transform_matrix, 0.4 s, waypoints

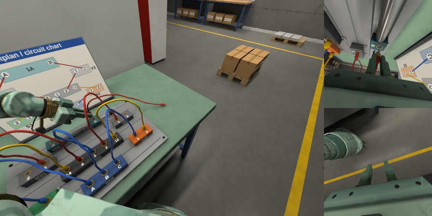R 331 -397 178, 0 1 -100, 75 -66 0, 34. L 402 416 88, 54 -36 -76, 56 83 0, 13. Base. Head 12 47. Camera 143 17 495, 66 14 -74, 21 -98 0
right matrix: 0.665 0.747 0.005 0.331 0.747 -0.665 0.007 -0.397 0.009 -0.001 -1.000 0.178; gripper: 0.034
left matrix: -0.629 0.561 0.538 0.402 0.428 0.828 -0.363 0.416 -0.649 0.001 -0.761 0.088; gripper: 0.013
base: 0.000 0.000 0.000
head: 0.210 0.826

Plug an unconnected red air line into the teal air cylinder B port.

left matrix: -0.629 0.560 0.539 0.402 0.427 0.828 -0.362 0.417 -0.649 0.002 -0.761 0.078; gripper: 0.000
head: 0.208 0.826
